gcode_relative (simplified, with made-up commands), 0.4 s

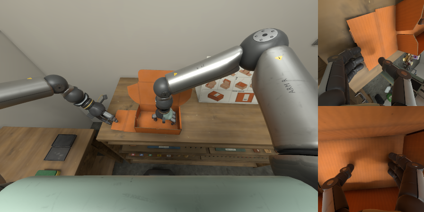R 455 -29 22, 16 -5 -99, -5 -100 4, 84, tips 0 -52 145, 23 50 147, 0 50 147, -23 51 147. L 444 278 38, -9 -51 -85, -40 -77 50, 35, tips 0 27 145, 23 -33 149, 0 -26 147, -23 -25 147. Base. Head 0 53. Camera 126 4 597, 60 0 -80, 0 -100 0

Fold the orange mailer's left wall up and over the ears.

T1 G91 G1 X-0.3 Y0.1 Z0.2 A0.0 B0.0 C0.0 S83.5
T1 M100 (ring) 0.0 -1.4 -0.8
T2 G91 G1 X-2.0 Y-2.1 Z-3.7 A-2.1 B-11.2 C3.5 S35.2
T2 M100 (index) 0.0 5.3 -2.2
